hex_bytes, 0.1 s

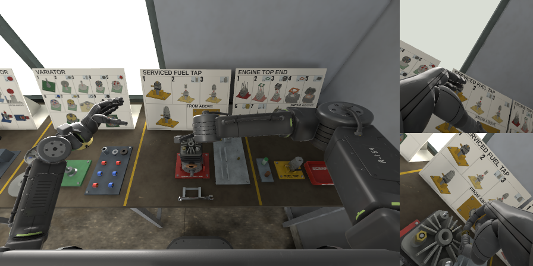R -7 495 350, -1 100 0, -12 0 99, 0, tips 12 30 91, 16 48 92, 6 38 52, -8 36 47, -18 35 43. L -254 378 376, 90 22 38, 35 17 -92, 81, tips 13 10 103, 18 -89 104, 3 -89 105, -11 -90 102, -24 -88 86. Base. Head 0 53. Camera 676, 0 80 60, 100 0 0

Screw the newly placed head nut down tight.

800800800800800800FE27DA78684D7ED88085A800800800800800800800800800800800800800800800000800800800800800800800800800800800800800800800800800800800800
